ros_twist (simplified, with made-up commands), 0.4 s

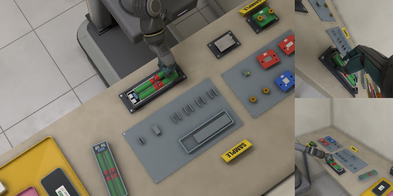R 382 -121 31, 20 -23 -95, 98 0 20, 6, tips 13 25 105, 13 52 105, 5 37 54. Base. Camera 704 -403 1230, -23 16 -96, 56 83 0

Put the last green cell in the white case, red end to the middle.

twist: {linear: {x: 0.000, y: 0.000, z: 0.000}, angular: {x: 0.00, y: 0.00, z: 0.00}}
gripper: {position: 0.010}
thumb: {thumb_x: -0.001, thumb_y: -0.021, thumb_z: 0.004}
index: {index_x: -0.002, index_y: 0.020, index_z: 0.003}
middle: {middle_x: 0.000, middle_y: 0.000, middle_z: 0.000}
cmd_vel: {linear: {x: 0.000, y: 0.000}, angular: {z: 0.000}}
